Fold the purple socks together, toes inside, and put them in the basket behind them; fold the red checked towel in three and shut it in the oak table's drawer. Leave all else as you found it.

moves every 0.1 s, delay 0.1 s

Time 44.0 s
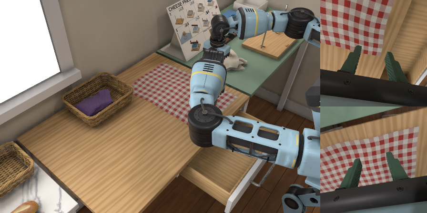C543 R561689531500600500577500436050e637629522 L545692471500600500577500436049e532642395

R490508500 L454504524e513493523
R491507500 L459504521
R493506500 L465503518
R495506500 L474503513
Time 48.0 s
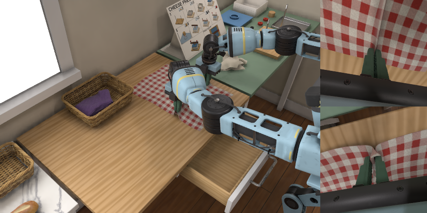C543 R555712533500600500577500436009e628643514 L520713484500600500577500437003e544648412

R501467500 L501468499
R501455498 L501455498
R502451495 L502451496
R503448493 L502449494
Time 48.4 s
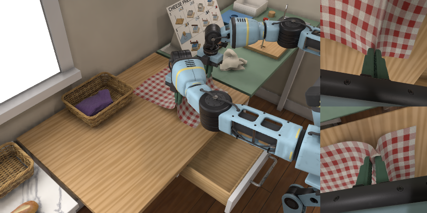C543 R555694532499600500577500436009e631633518 L520695483500600500577500437003e540640409

R504449491500500499500 L503449492
R505450488 L504450488e491474487
R506451484 L505451485
R508453480 L507453481500500499500
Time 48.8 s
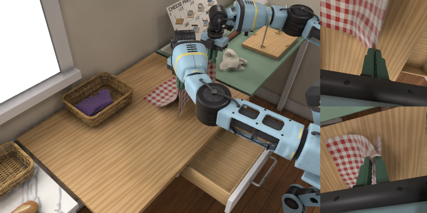C543 R557675527500600500577500436009e633624519 L522676479499600500577500437003e537632405

R510455477 L508455478
R512458472e510472500 L509457473500500500500e489477474
R513462467500499500500 L511460469e489472469
R516466464 L514464465
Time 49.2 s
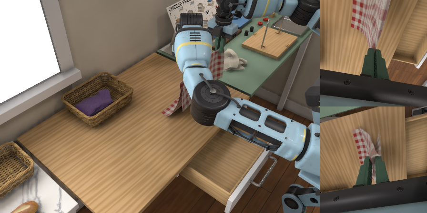C543 R563653514499600500577501436009e639609520 L526654467499600500577501437003e532619392

R519469463 L517468463
R521471462 L521472462e496465460
R525476461 L524476462e500459459
R529480460 L529480461500500499500e500474463
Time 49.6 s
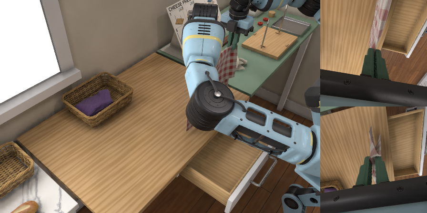C543 R571642500499600501577501436009e643603520 L534642452499600500577501437003e530611380

R532487462 L533488462e498490468
R535491463 L535492464e499493473
R537496464 L537497465e499496475
R539502465 L539503466e499499477
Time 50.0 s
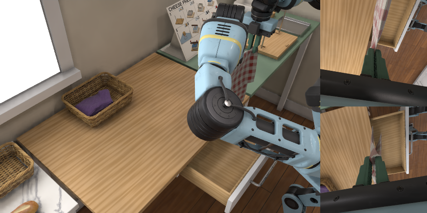C543 R586636483499600501577501436009e650597522 L549637436499600500577501437003e530603365

R539508467499500499500 L539509468e500499481
R537516469 L537518470e500501484
R534524471 L534526473
R528535476 L527536479
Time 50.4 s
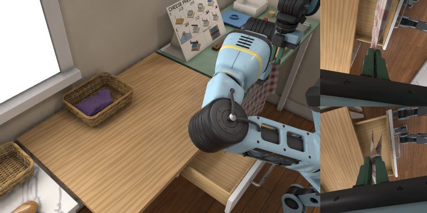C543 R605643468499600501577501437009e657595524 L567644421499600500577501437003e529603355

R519544483 L518544486
R510550491 L509550493
R503551497e490522505 L502552499
R494550505e491523505 L494550506
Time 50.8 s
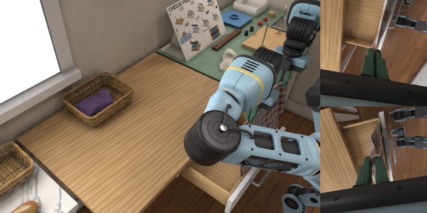C543 R610664463500600500577500436009e653603526 L572665417499600500577501437003e526613354

R487548511500500500500e491525505 L486547511
R481545516 L480544517
R476541520 L475541520
R474540522 L474540522
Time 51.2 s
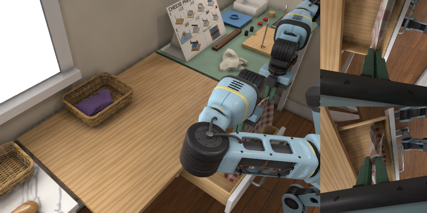C543 R604682468501600500577499436009e650612528 L566683422500600500577500436003e525622356

R474540522 L473539522
R473539522 L473539522
R473537522e490520497 L473538522500500501500
R477532519 L477532519
